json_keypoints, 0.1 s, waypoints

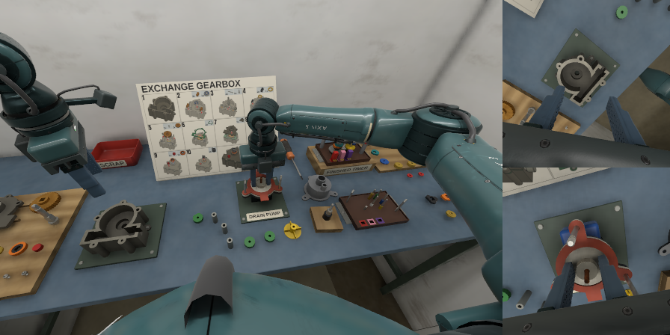R 476 -95 929, -1 0 -100, 1 -100 0, 33. L 406 248 1073, 1 0 -100, -91 -42 0, 58. Base. Head -9 45. Camera 110 -12 1354, 70 -11 -70, -15 -99 0
{"right": {"points": [477.2, -94.8, 1049.1, 476.0, -68.4, 929.1, 476.5, -121.3, 929.1]}, "left": {"points": [404.8, 248.6, 1192.9, 370.3, 231.9, 1072.8, 440.8, 264.5, 1073.1]}, "base": [0.0, 0.0, 0.000], "head": [-0.149, 0.780]}

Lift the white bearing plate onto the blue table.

{"right": {"points": [474.0, -95.4, 1050.1, 472.9, -69.0, 930.0, 473.4, -122.0, 930.1]}, "left": {"points": [404.5, 250.3, 1192.8, 370.3, 232.0, 1072.8, 440.9, 264.5, 1072.9]}, "base": [-0.4, -0.4, 0.000], "head": [-0.152, 0.780]}
